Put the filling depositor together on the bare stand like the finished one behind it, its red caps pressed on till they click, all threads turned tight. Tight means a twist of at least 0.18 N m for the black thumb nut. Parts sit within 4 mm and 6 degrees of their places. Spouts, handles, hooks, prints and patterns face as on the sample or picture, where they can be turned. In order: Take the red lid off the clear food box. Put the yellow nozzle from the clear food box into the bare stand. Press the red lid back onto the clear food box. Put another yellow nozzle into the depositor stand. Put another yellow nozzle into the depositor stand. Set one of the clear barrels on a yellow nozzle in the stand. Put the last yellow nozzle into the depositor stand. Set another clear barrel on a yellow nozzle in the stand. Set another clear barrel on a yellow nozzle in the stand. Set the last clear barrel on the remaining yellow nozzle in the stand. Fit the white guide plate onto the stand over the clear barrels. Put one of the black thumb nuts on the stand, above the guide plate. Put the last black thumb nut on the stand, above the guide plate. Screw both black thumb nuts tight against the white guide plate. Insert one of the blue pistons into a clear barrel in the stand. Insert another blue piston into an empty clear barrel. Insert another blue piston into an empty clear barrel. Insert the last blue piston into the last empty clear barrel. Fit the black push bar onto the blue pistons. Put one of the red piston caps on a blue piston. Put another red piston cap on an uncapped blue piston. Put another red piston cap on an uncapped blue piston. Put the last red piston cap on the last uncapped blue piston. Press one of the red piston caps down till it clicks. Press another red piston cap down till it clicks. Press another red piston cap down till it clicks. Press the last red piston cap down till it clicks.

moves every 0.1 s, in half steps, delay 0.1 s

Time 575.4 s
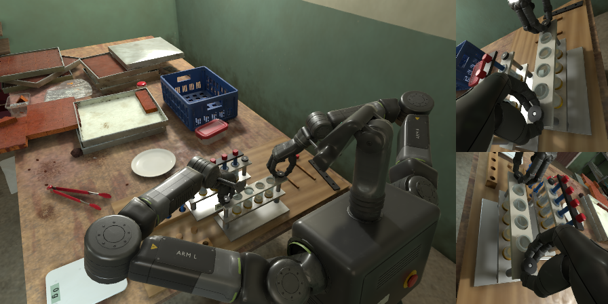C538 R550679446501600500400501503021t515529624i524564624m506565624r490542556l478542551e650618455 L500679415500600500448500415021t515472624i523436625m506436624r490458557l478459552e448620328

R500498500500584500500t502524491i499491497m499489496 L503498497500584500500r500499499
R500498500500590500500t502522492e442462502 L504498498500590500500t501490498
R500498500500598500500t502522493i498490498m499488496 L503498497500598500500e509518570
R501498502502608499500t502520493i499491498m500489496 L503498497500608500500
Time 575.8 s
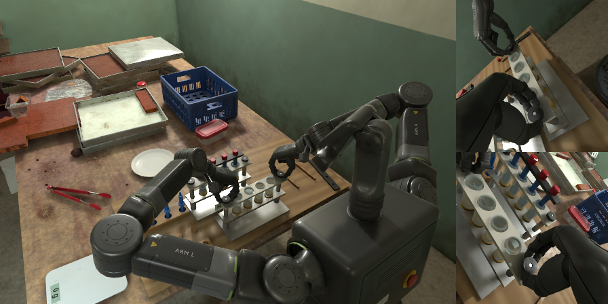C538 R550679445500600499417501556019t516530623i524564624m506565624r490543556l478542551e644609454 L500679415500600500410500457021t514471624i524435625m506436624r490457556l478458551e447627336

R501498502502616499500t501519494i499492498m500490497 L501498497500616500500t502491498i499506499
R501498502500618500500t500515496i499495499m500493498e372466487 L501498497500616500500t503492498i500505499m500502500e534510601
R503498501500620500500t500511497i499497499m500496499 L501498497501618502500t503493498i500504499
R503498501500620500500t500508498i499499500m500497499e389484477 L503498497501618502500t502495499i500503499m500501500l501501501e547496591
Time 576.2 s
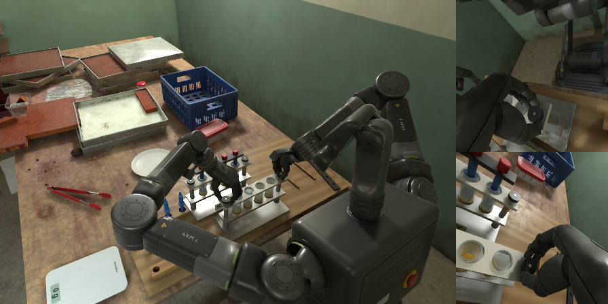C538 R550679446500600499479501598020t516529624i524563625m506564625r490543556l478542551e621601453 L500679415501600500405501531021t514472624i524436625m506436624r490457556l478458551e452630354

R504498498500592500500t500506499i500501500m500499500 L501498497498590501500t502496499m500500499r500501502l501501502
R504498498499548498500t500505499r500500501l501500501 L501498497498546501500t501496499i500502499m500499500r500501503l501501503
R504498498499514498500t500505499i500501500r500499502l501499502 Lr500501503
Rt500505499m500499499r500499503l501499503 Lt501492498i499504499m500502500
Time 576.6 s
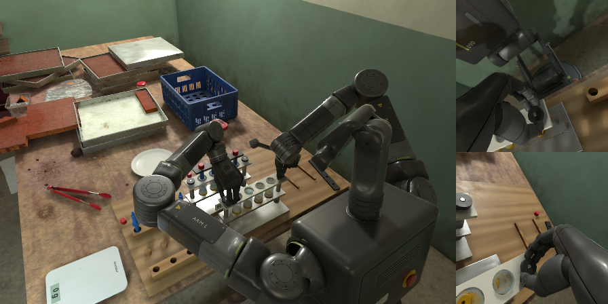C538 R550679446499600500539500592022t515527624i523564625m506565625r490543556l478542551e606598450 L500679415501600500440501580022t515473624i524435625m506435624r490458558l479459553e459630367

Lt502487497i499506499m500505499r500500499l500500499
Rt500504499l500500501 Lt501490498i499505499m500504499l500500499
Rt500501500m500499500r500500499l500500499 Lt501497500i500501500m500500499r500500499
Rt500499500m500500501 Lt500501500i500499500m500498500r500500501l500500501
Rt500499500i500502500m500501500 Lt500502500i500498500m500497500
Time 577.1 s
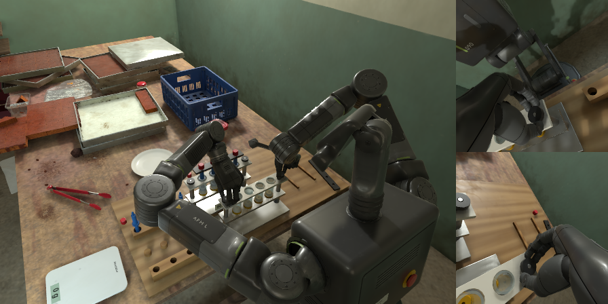C538 R550679446500600500539500592023t515527624i523565625m506565625r490542559l479541553e605598450 L500679415501600500440501580022t514473624i524436625m506436625r490458559l478459553e459630367

Rt500498500i500503500m500502500 Lt500502500i500497500m500497501
Rt500498500i500503500m500503500 Lt500503500i500497500m500496500
Rt500496500i500504500m500506500r500500501l500500501 Lt501503500i500496500m500496500
Rr500500502l501498502 Lr500501501l501500501
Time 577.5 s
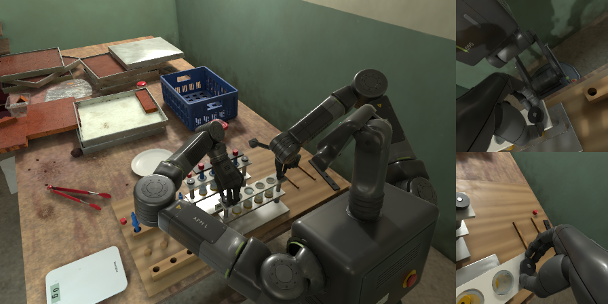C538 R550679446500600500539500592028t516525625i523568625m506567625r490542558l479541553e605598450 L500679414500600500440501580028t514476624i524433625m506433625r490458560l478459554e459630367

Rt500498500m500503500l501498503 Li500497500m500498500r500502503l501502503
Rr500500502l501498503 Lr500501504l500501504
R501498497500496500500i500501501r500500502l500501504 L502496499500496500500r500501504l500501504
R501494497500482500500l500501503 L502492499500482500500r500500502l500500502
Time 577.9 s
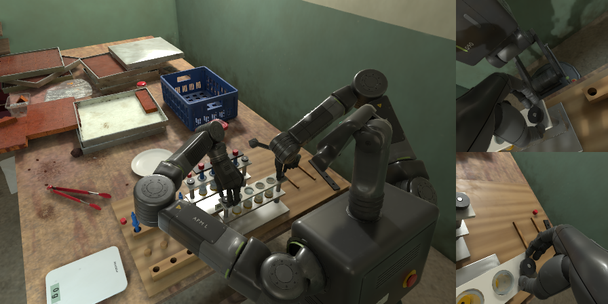C538 R550679446500600500539500592034t515522625i523570625m506572625r490542560l479538555e605599450 L500679414500600500440501580034t515478624i524429625m506429625r490460563l479461557e459630367

R500490500500460500500r500500502l500500503 L502490499500460500500r500500502
R502490499500426500500l500500502 L501492497501426502500m500499501l500500501e471496449
R502494499500398500500r500500502e595512517 L501496497501398502500e463490420
R503498497501384502500r500500502 L501496497500382500500
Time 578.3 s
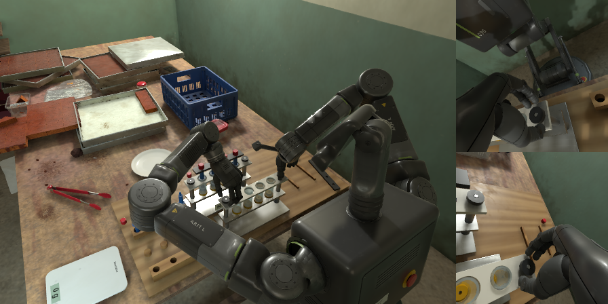C538 R550678446500600500513500599035t515522625i523571626m506572625r490542563l479539559e612599451 L500678415500600500421500561034t515478624i524429625m506429625r490460566l478461559e456630362

R501498497501382502500e628538518 L502496499502380499500
R504500498500384500500r500499501 L502498499502384499500
R502498499500388500500e611542499 L502498499502390499500e481480408
R502498499498400501500r500499501e584532493 L502498499502400499500
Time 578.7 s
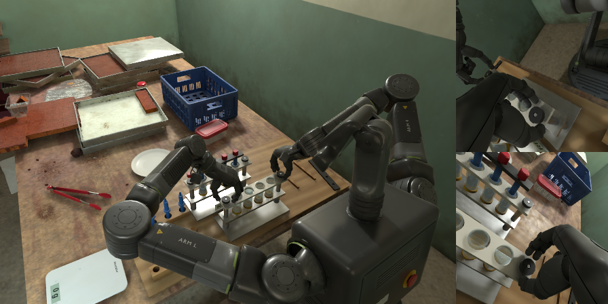C538 R550678446501600500438500578035t515522625i523571626m506572625r490541565l479539560e635605454 L500678414499600499401499485034t515478624i524429625m506428626r490460566l478461560e449628343

R500498500499412503500 L502496499502412499500
R500498500499420503500 L502496499502420499500e506462454
R500500500501422502500 L499498498501422497500
R500496500501424502500e514558516 L500498500500424500500e511452475
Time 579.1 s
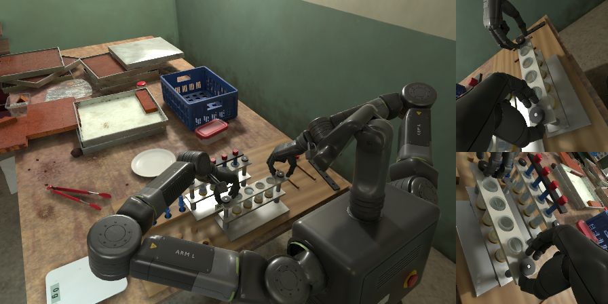C538 R550678445501600500404501527035t515522625i523571626m506572625r490540566l479539560e649611454 L500678415500600500429500430034t515478624i524429625m506428626r490460566l478461560e448622330

R500498500500424500500e504572524 L502498499500424500500
R503500501500422500500 L504498498500422500500e513466505
R502498499500420500500 L502498499500422500500
R501498497500418500500 L499498498500418500500
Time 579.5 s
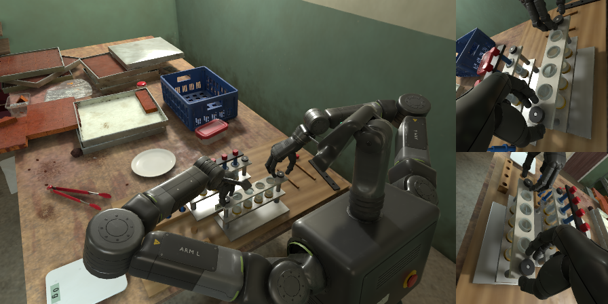C538 R550678446500600500403500475035t515522625i523571626m506572625r490540566l479539560e649623457 L500678415500600500473500404034t515478624i524429625m506428626r490460566l478461560e450613327

R501498497500412500500 L500496500500412500500
R501498497501404502500e431524522 L502496499502404499500
R501498497501394502500 L502498499502394499500
R501498497500386500500e400510516 L500498500500386500500
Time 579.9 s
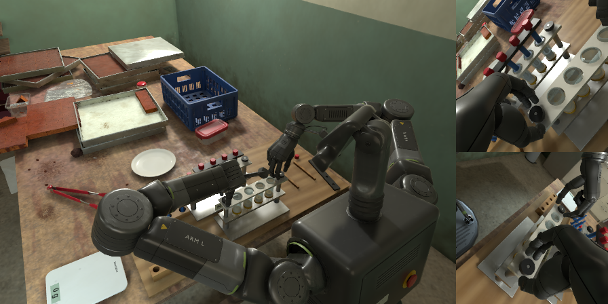C538 R550678446500600500434500425035t515522625i523571626m506572625r490540566l479539560e640629461 L500678414500600500532500405034t515478624i524429625m506428626r490460566l478461560e454607337

R501500497500382500500 L500500500500380500500
R500498500502380499500e390502503 L502498499498378501500e573470612
R502502499502390499500t500505500i500494500m500495500 L503500497498390501500t500495500i500504500m500505500
R501504497502418499500t500506500e430498494 L503504497498418501500i500505500m500506500
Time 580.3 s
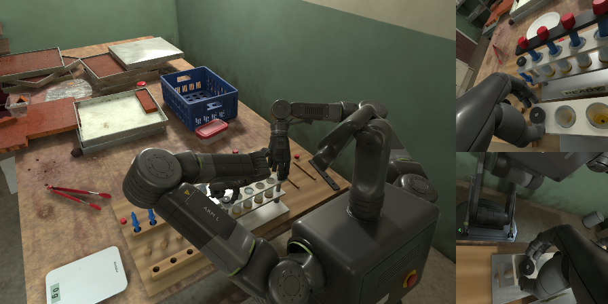C538 R550678446500600499508499400035t515522625i523571626m506572625r490540566l479539560e620631464 L500678415500600501590500457034t515478624i524429625m506428626r490460566l478461560e466600358

R501506497502448499500m500495500 L502508495500446500500t500495500i500505500m500506500
R501504497502478499500t500508499i500495499m500496499l500500499 Li500502500m500502499
R501502497t501517495i499491497m500493497r500500497l500500497 Lt501488497i499505499m500505498r500500498l501500498
Rt499502500i501500500m500499500r499500500l501500500 Lt502482495i499507498m500507497r500500497
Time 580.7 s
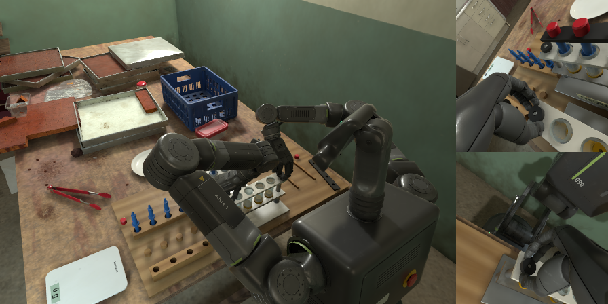C538 R550679446500600500547500412024t516527625i523565626m506566625r490540566l479539560e610631463 L500679414499600501600501497024t515473624i524434625m506435626r490460566l478461560e472600367

R501500497500516500500t499501500i500502500r500500501l500500501 L500500500500516500500t501489497i499504499m500504499r500500497l501500497
R501500497500558500500r500500502 L500498500500558500500t502489497i499504498m500503498r500500497
R501500497500596500500t499503499e578500507 L500498500500596500500r500500497l501500498e450504432
R499498498500614500500 L499498498500614500500i500505499r500500497l501500498
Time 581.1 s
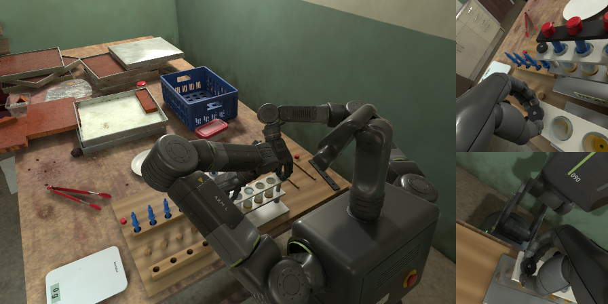C538 R550679446500600500534500406023t515527625i524565625m506565625r490540566l478539559e613632463 L500679415500600500598500482021t515471624i523435625m506436624r490460562l479461557e470600364

R499498498500618500500e605492495 L500498500500616500500t501485495i500507498m500505498r500500497l500500498e432528396
R500498500500618500500t501504499i500499500 L500498500500616500500t502482494i499509498m500507498l500500498
R502498499500614500500t501504500e599484482 L500498500500614500500r500499497l500500498e445544391
R502498499501604502500 L502498499502604499500t502481494m499508497l500499498e462536405
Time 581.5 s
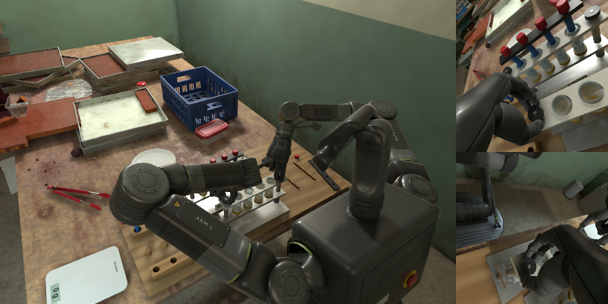C538 R550679446501600500457501410023t514527624i524566625m506565625r490540566l478539560e633631463 L500680414500600499556499417020t515471624i524435625m506436624r490460559l479461554e457605345

R502498499501594502500t502504500 L502498499502594499500t502482495
R502498499499586503500t502505499e551464477 L502498499500586500500t502484496m500507498r499499499l500499499
R502498499499580503500m501499500 L502498499500580500500t502485496i499508498m500506498l500499499
R501498497500576500500t502505499 L504498500502576499500t501487496i499507498m500505498r499499499
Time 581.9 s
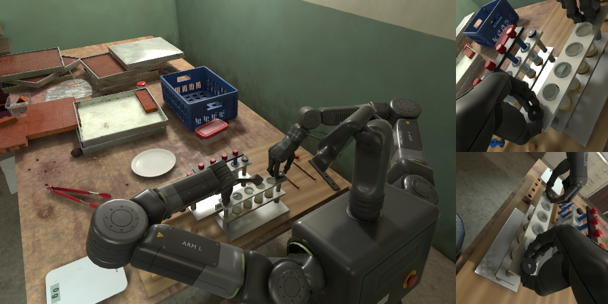C538 R550679446501600500410501456023t514528625i524566625m506566626r490540566l478539560e647626459 L500680414500600499493499400020t515470624i523435625m506437624r490459557l479460552e451611330

R501498497500576500500t503504499i500498500e511456484 L504498498502576499500t501491498i500504499m500503499r500499499l500499499e485546496
R499498498500578500500m500498499 L504498498502580499500t501492498i500503499m501502499r500498499
R501498497500578500500t503505499e485446487 L504498498500580500500t501493498
R501498497500582500500m499498499 L504498498501582502500
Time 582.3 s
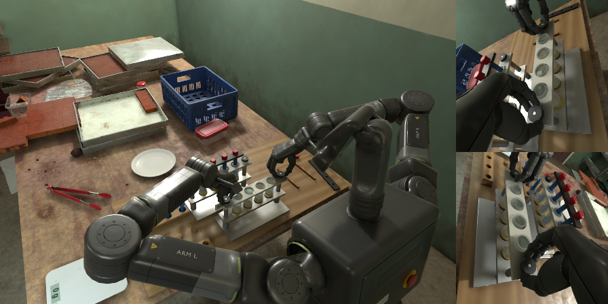C538 R550679446500600500400500507023t514528625i524566626m507566626r490540566l478539560e650617455 L500680415500600500444500417021t515471624i523435625m506436624r490458556l478458551e448619328

R501498497500588500500 L503498497501588502500
R501498497500592500500i499498499 L503498497500592500500t501489497i500505499m500504499
R500498500500600500500t503505499e408458504 L503498497500600500500t502486496i499506498m499506498e510522581
R500498500500610500500t503506499m500497499 L503498497500610500500t502485496i499507498
